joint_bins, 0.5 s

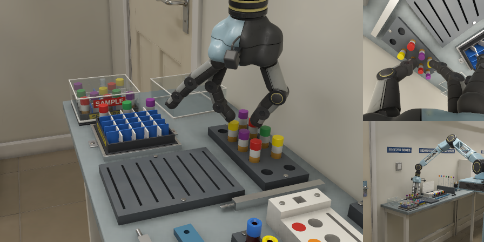R joints 27 58 42 94 -47 41 -99, 805 36 91, 9 10 -99, -68 74 1, 27, tips 0 -26 176, 30 124 157, 0 24 178, -30 124 158. Torso joints 592. Camera 439 -536 370, 36 84 -41, 92 -39 1

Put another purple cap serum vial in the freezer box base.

125 134 122 126 124 121 131 46 128 128 128 128 128 128 128 128 128 128 128 128 128
